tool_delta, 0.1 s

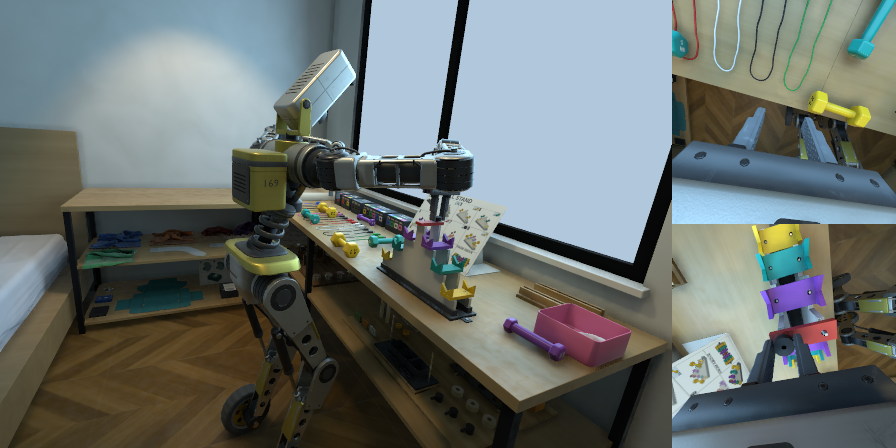R 341 223 1033, 0 100 0, -92 0 -40, 27. L 11 260 1507, 0 100 0, 48 0 -88, 52. Base. Camera 471, 2 25 97, 100 -8 0

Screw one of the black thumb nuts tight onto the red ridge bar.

R500500499500500502510 L500500500 B500500500
